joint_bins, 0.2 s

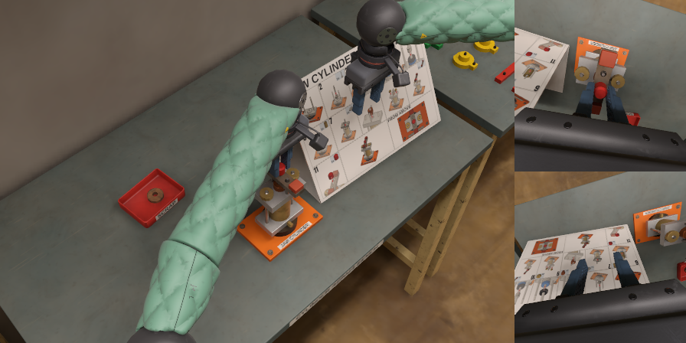R joints -33 124 57 110 -57 96 -123, 641 -334 1131, 0 1 -100, 18 98 0, 44. L joints 113 16 -88 92 -68 97 -112, 709 -122 1076, 0 0 -100, 17 99 0, 21. Torso joints 456. Base. Camera 257 503 2060, 39 -47 -79, -79 -61 -2

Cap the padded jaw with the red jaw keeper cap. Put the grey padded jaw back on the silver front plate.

128 128 128 128 128 128 128 103 127 128 127 129 127 127 128 1 128 128 128 128
